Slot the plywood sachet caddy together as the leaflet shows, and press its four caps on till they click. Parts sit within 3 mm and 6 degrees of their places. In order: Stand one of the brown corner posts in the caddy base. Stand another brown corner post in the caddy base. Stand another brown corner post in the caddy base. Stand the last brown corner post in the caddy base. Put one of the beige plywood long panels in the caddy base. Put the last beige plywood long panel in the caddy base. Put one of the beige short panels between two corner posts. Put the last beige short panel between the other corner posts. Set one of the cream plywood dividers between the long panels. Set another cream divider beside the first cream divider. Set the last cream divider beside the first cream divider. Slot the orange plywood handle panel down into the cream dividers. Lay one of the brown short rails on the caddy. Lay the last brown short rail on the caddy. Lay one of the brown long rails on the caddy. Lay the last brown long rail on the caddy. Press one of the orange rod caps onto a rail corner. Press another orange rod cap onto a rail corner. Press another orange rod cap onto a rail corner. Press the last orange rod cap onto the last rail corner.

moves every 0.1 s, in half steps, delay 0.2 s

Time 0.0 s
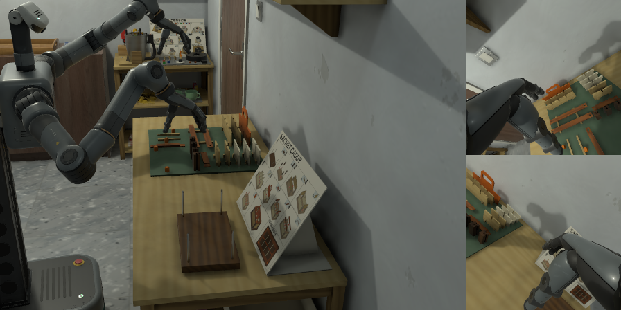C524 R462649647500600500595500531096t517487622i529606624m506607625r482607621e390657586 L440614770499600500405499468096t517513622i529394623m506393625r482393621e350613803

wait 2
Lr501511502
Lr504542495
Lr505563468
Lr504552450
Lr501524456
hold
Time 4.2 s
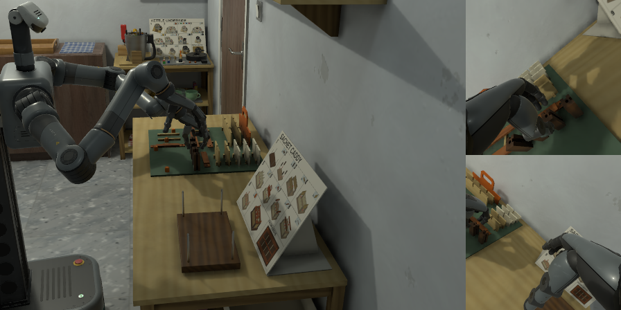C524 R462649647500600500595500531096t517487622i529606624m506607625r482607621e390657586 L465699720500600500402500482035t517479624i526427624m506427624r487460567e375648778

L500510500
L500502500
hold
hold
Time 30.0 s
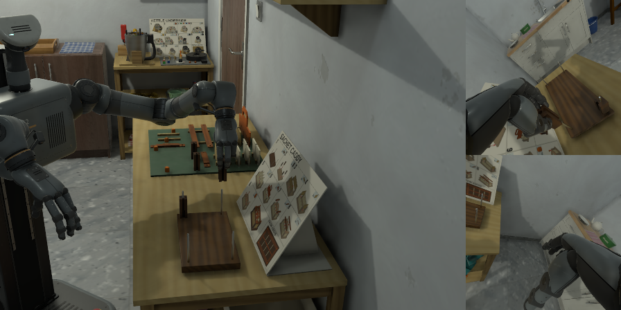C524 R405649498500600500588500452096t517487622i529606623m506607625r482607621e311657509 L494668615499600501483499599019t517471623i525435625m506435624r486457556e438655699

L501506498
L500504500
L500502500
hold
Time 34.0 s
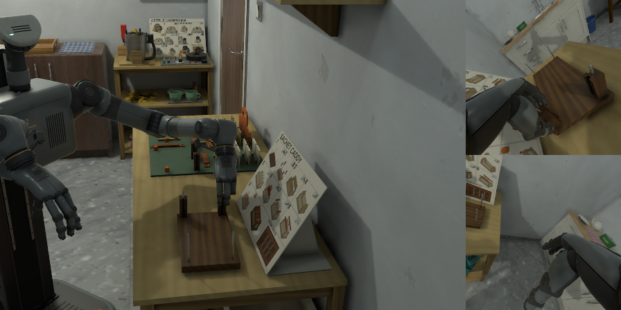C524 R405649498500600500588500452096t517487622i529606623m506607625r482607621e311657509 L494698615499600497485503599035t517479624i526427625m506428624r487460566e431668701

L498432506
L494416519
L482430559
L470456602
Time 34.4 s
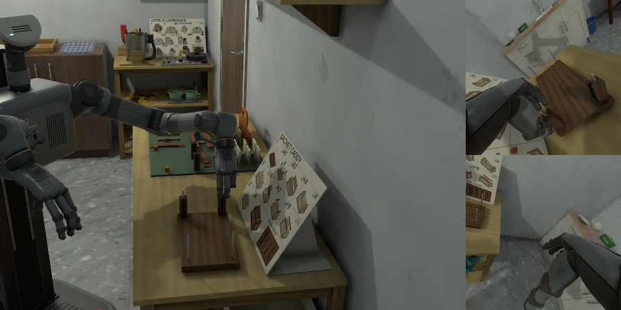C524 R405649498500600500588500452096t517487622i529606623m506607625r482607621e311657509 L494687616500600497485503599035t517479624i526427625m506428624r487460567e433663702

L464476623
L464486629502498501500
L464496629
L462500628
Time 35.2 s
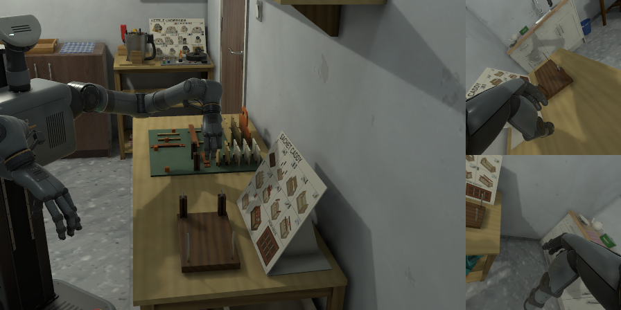C524 R405649498500600500588500452096t517487622i529606623m506607625r482607621e311657509 L480677665501600498483502599035t517479624i526427625m506428624r487460567e405661734

L464520629504500501500
L463526625504498501500
L469536608
L477544583
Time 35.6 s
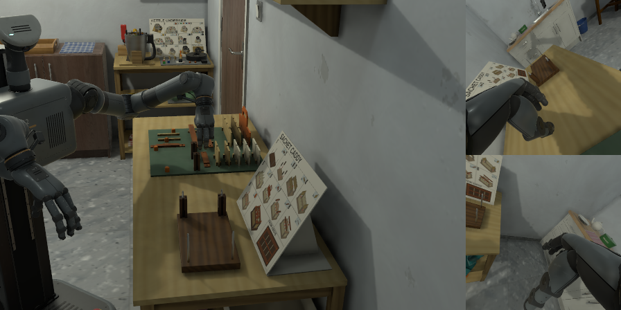C524 R405649498500600500588500452096t517487622i529606623m506607625r482607621e311657509 L472681692501600499483501598035t517479624i526427625m506428624r487460567e390666739

L486544548
L496538520
L499526504502500501500
L500514500
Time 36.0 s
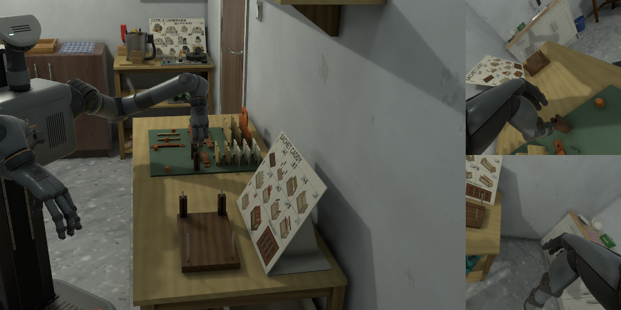C524 R405649498500600500588500452096t517487622i529606623m506607625r482607621e311657509 L467689706500600499482501598035t517479624i526427625m506428624r487460567e383669739

L500506500
L500504500
hold
hold
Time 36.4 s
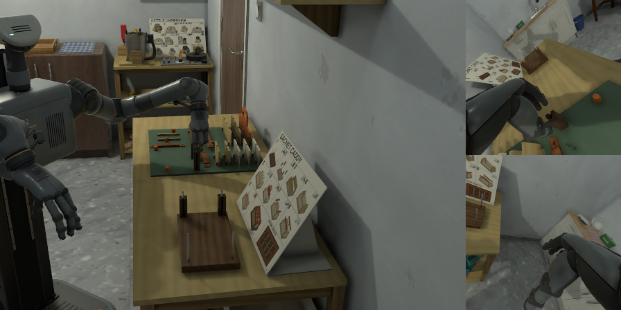C524 R405649498500600500588500452096t517487622i529606623m506607625r482607621e311657509 L467692707500600500482500598035t517479624i526427625m506428624r487460567e383669739

hold
L497518497
L497536497
L499542497
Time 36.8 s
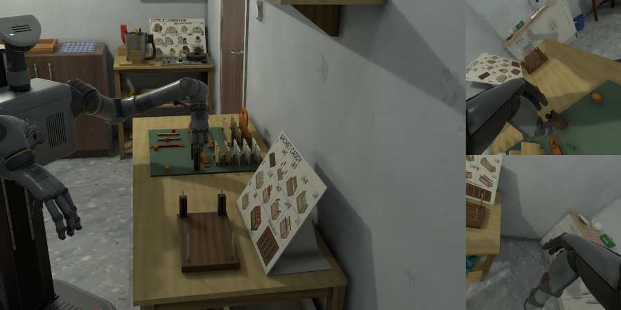C524 R405649498500600500588500452096t517487622i529606623m506607625r482607621e311657509 L467693706500600500482500598035t517479624i526427625m506428624r487460567e382670739

L498536499
L500522500
L500510500
hold
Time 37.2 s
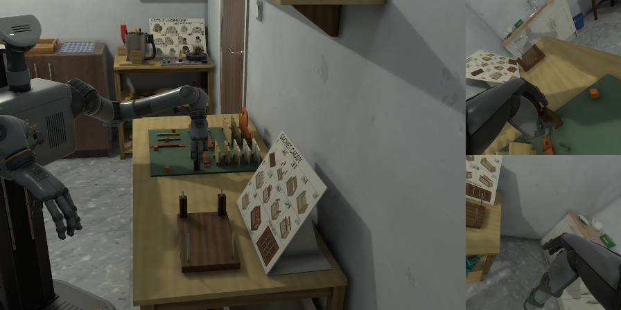C524 R405649498500600500588500452096t517487622i529606623m506607625r482607621e311657509 L467701706500600500482500598035t517479624i526427625m506428624r487460567e381672738

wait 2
Lt500495500i500505500m500505500
hold
Lt500495500i500505500m500505500
Lt500496500i499505500m500505500
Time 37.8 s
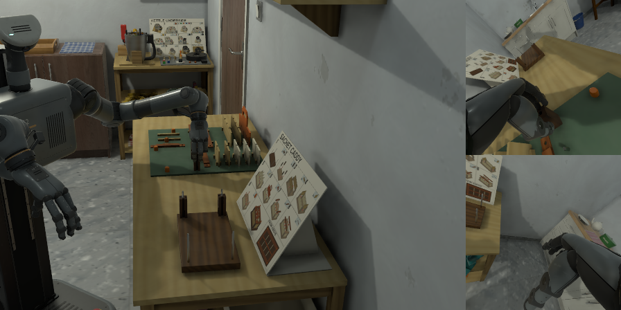C524 R405649498500600500588500452096t517487622i529606623m506607625r482607621e311657509 L467701706500600500482500598030t517477624i526430625m506430624r487460567e380672738

Lt500496500i500505500m500505500
Lt500496500i499505500m500505500
Lt500498500i500501500m500501500
Lt501493498i500503499m500502499r500500499
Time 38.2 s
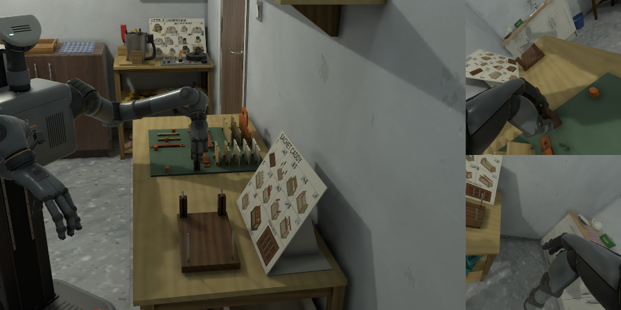C524 R405649498500600500588500452096t517487622i529606623m506607625r482607621e311657509 L467701706500600500482500598022t517473624i525435625m506435625r487460567e380672738

Lt501488497i500505498m500504498r500500497
Lt501487496i500506498m500505497
L500494500t501486497i499508498m500507498r500500497
L500480500m500507498r500500497
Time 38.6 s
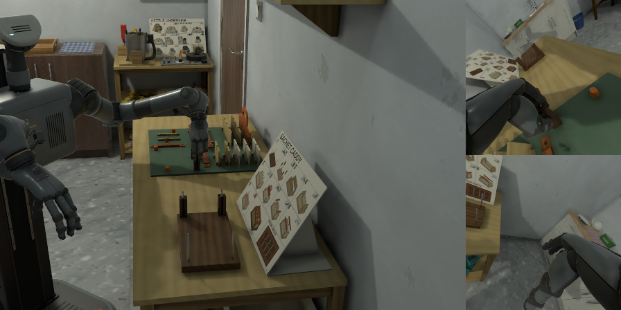C524 R405649498500600500588500452096t517487622i529606623m506607625r482607621e311657509 L467701706500600500482500598020t517472623i525436625m506436624r487460564e380672738

L500462500r500500497
L500446500t501487496r500500497
L506430483500496500500
L518418451500490500500r500499497
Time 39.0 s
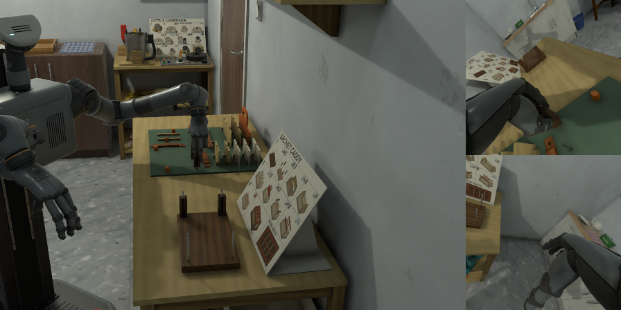C524 R405649498500600500588500452096t517487622i529606623m506607625r482607621e311657509 L467694706500600500482500598019t517472624i525436625m506436625r487460561e382670738

L528422421500482500500
L534436397500474500500
L535452383500468500500r500499498
L533462376498466499500
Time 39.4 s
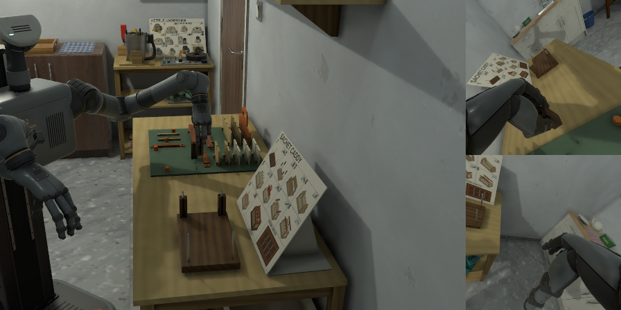C524 R405649498500600500588500452096t517487622i529606623m506607625r482607621e311657508 L472678691500600501469499595019t516472623i525436625m506436625r487459558e391665738

L530468373498462499500e558458492
L526470370498460499500
L521474368498458499500
L519478367499456497500
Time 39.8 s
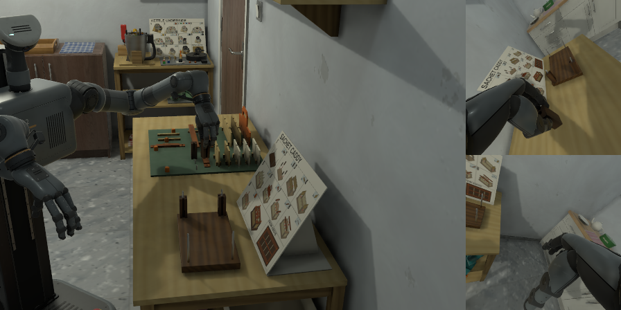C524 R405649498500600500588500452096t517487622i529606623m506607625r482607621e311657508 L479671663499600501444499583019t516472623i525436625m506436625r487458556e404656737

L516482370499456497500e580442457
L511484377497458497500e583486435
L508488380496458499500e586516411
L506490373498458499500e591524385
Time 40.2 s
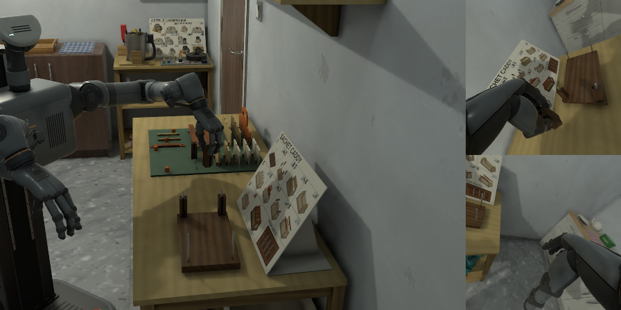C524 R405649498500600500588500452096t517487622i529606623m506607625r482607621e311657508 L482667636500600501421499561019t516472623i525436625m506436625r487458556e422645727

L504488367498456499500
L498488360499456497500
L493490361501458498500
L488492363501460498500
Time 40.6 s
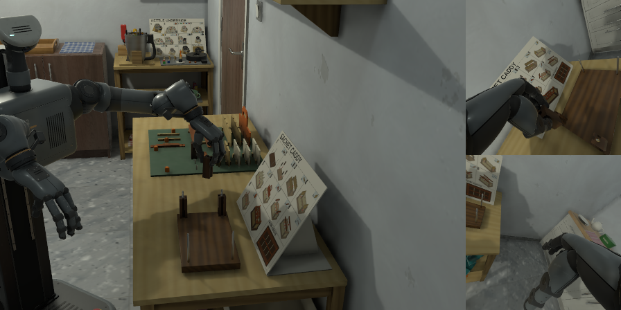C524 R405649498500600500588500452096t517487622i529606623m506607625r482607621e311657508 L484664608499600500405499532019t516472623i525436625m506436625r487458556e440650699

L485494367499460497500
L483496368498462499500
L479500367500466500500
L474504369500470500500e470466355
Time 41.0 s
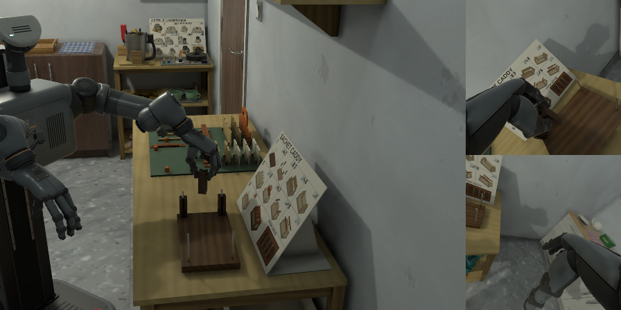C524 R405649498500600500588500452096t517487622i529606623m506607625r482607621e311657508 L481663579500600500400500503019t516472623i525436625m506436625r487458556e445647664

L473510379498476499500e460466373
L474516401498486499500
L480522426498494499500
L489528458498498499500
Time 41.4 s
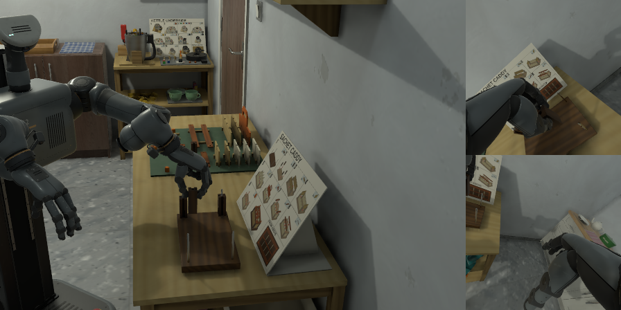C524 R404649497500600500588500452096t517487622i529606623m506607625r482607621e311657508 L476664553500600501401500485019t516472623i525436625m506436625r487458556e437641636

L497528484
L501524496
L500514500t502487497r500499500
L500508500
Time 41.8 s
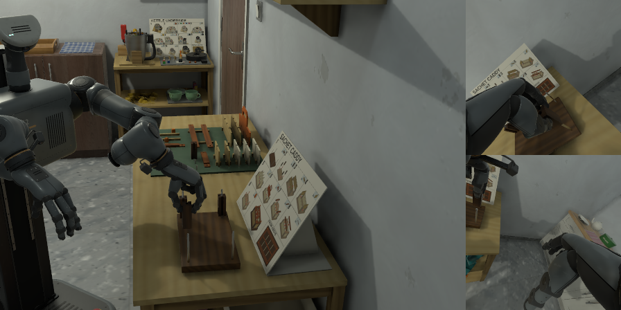C524 R405649498500600500588500452096t517487622i529606623m506607625r482607621e311657508 L474670548500600500401500483019t516472623i525436625m506436625r487458556e433642631

L500504500
L499504502
hold
hold
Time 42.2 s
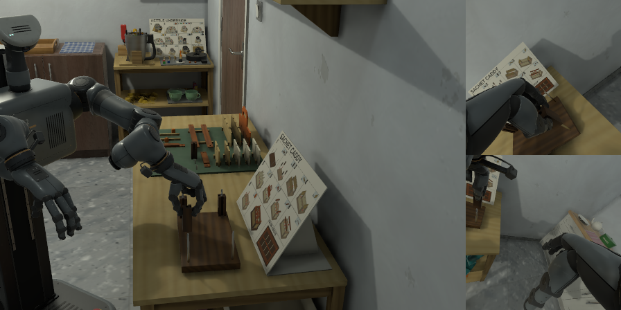C524 R405649498500600500588500452096t517487622i529606623m506607625r482607621e311657508 L474671548500600500401500484019t517472624i525436625m506436625r486457556e433643631

hold
L500506500
L502512501503502499500
L503514503
L503512503503504499500
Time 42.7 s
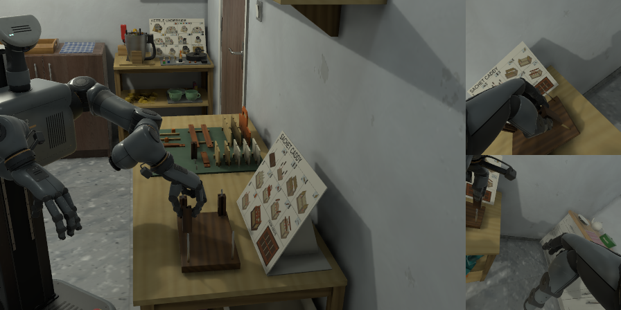C524 R405649498500600500588500452096t517487622i529606623m506607625r482607621e311657508 L474673548501600501401501484019t517472624i525436625m506436625r486457556e433643631

L501514503
L499514502
L500516500
L500522500
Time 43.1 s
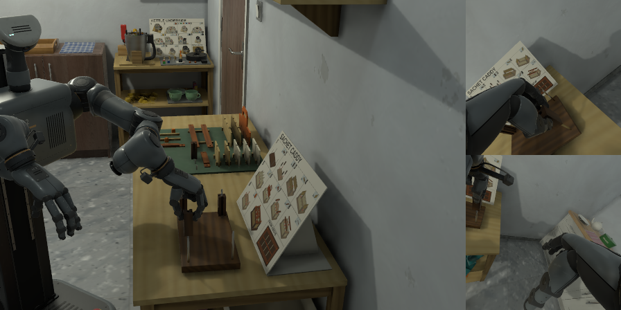C524 R405649498500600500588500452096t517487622i529606623m506607625r482607621e311657508 L475676548501600502401501486019t517472624i525436625m506436625r486457556e433645632

L500536500
L500548500
L500556500e498520506
L500558500
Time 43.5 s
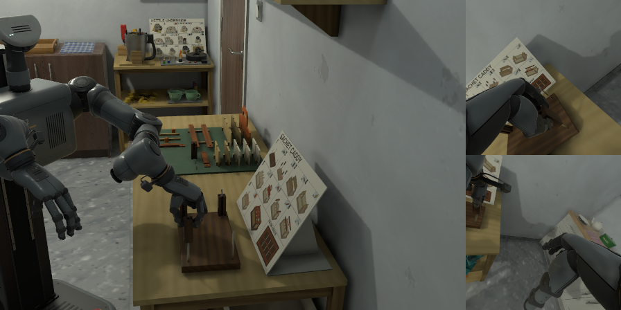C524 R405649498500600500588500452096t517487622i529606623m506607625r482607621e311657508 L475683548501600502401501486019t517472624i525436625m506436625r486457556e433648633

L502554501
L499550502
L499538502
L500524500
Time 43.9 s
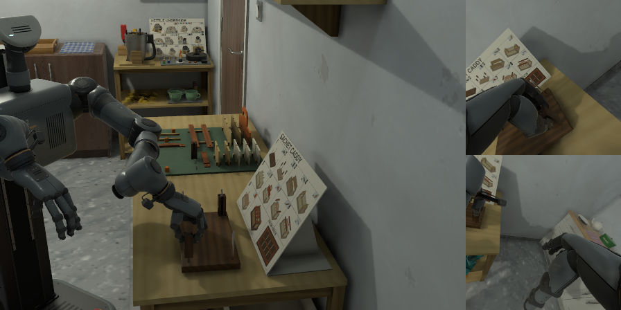C524 R405649498500600500588500452096t517487622i529606623m506607625r482607621e311657508 L475695548501600502401501486019t517472624i525436625m506437625r486457556e432653633

L500510500
L500504500
hold
hold
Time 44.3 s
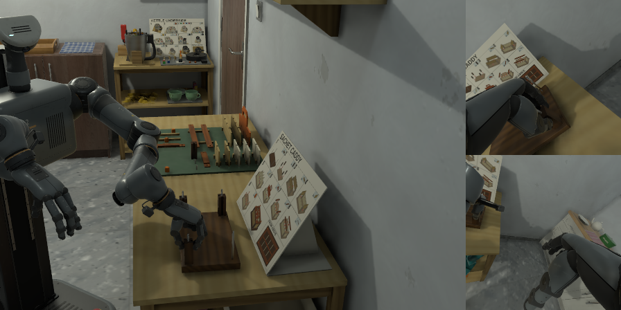C524 R404649498500600500588500452096t517487622i529606623m506607625r482607621e311657508 L475698548501600502401501486019t517472624i525436625m506437625r486457556e431654633

Lt501493499i500503499m500503499
Lt501500500i500501500m500501500
Lt500501500i500499500m500499500
Lt500501500i500498500m500498500
Lt500502500i500497500m500497500
Lt500502500i500497500m500497500
Lt500506500i501493500m500493500r500501504
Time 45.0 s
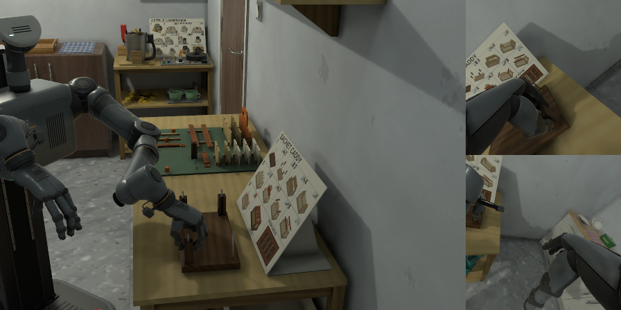C524 R405649498500600500588500452096t517487622i529606623m506607625r482607621e311657508 L475699548501600502401501486024t517475624i525434625m506434625r486457556e431654633

Lt500504500r500501505
Lr500501505
Lr500501505
Lr500501505
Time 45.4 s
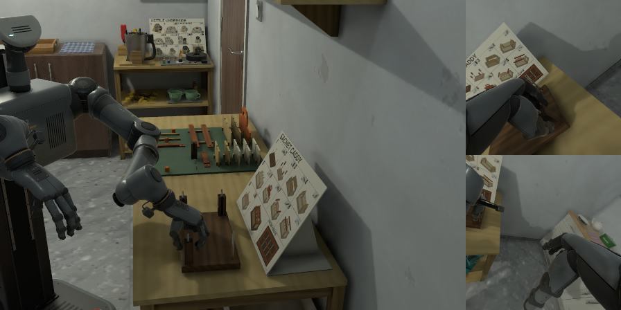C524 R405649498500600500588500452096t517487622i529606623m506607625r482607621e311657508 L475699548501600502401501486035t517479624i526428625m506428625r487458561e431654633

Lr500501504
hold
hold
L500488500
L499470502
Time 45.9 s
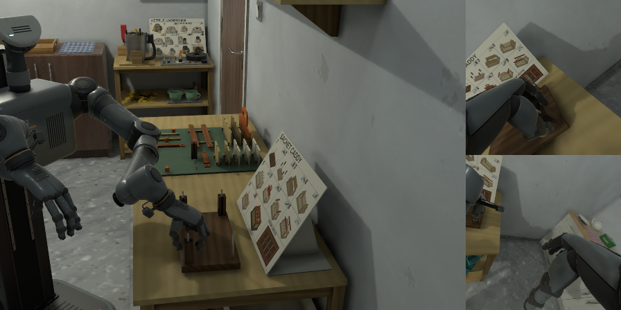C524 R405649498500600500588500452096t517487622i529606623m506607625r482607621e311657508 L475699548501600502401501486036t517479624i526427625m506428625r487460566e431654633

L501446504
L503424511e516468509
L510426541e530476537
L520448587e543500582
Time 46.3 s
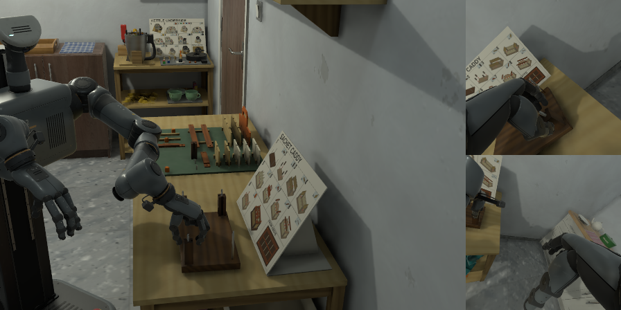C524 R405649498500600500588500452096t517487622i529606623m506607625r482607621e311657508 L475690549501600502401501486036t517479624i526427625m506428625r487460566e433650634

L526474620e543520611
L526484633e536522621
L520492635e524520624
L517494634e512516624
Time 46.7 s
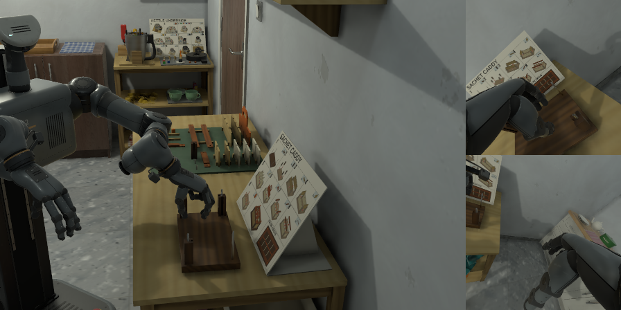C524 R405649498500600500588500452096t517487622i529606623m506607625r482607621e311657508 L479680568502600501401502486036t517479624i526427625m506428625r487460566e442652655

L515496633e501512625
L512498635e490508625
L508502635e480502624
L506502635e470488629
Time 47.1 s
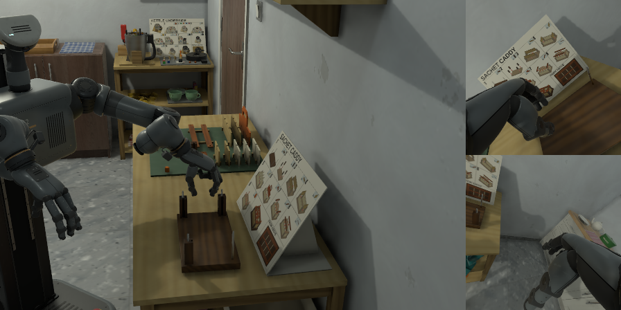C524 R405649498500600500588500452096t517487622i529606623m506607625r482607621e311657508 L482678597502600501401502486036t517479624i526427625m506428625r487460566e442655683

L504502634502490501500
L500500633506476502500
L499502630509462503500e465464581
L498504628513450506500e472426571
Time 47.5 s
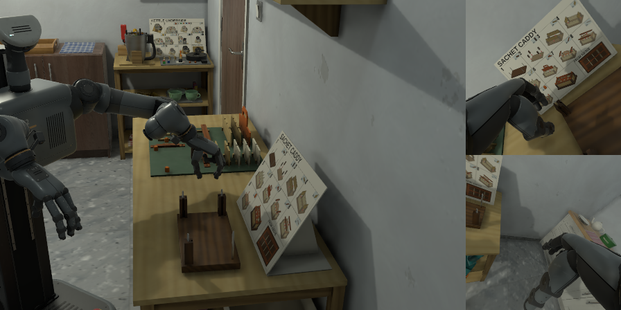C524 R405649498500600500588500452096t517487622i529606623m506607625r482607621e311657508 L483678626502600502402502481036t517479624i526427625m506428625r487460566e435652708

L496504625512444508500e474402559
L493504622512442508500e472410547
L493504618512442508500e472428535
L492506613511442510500e475444523
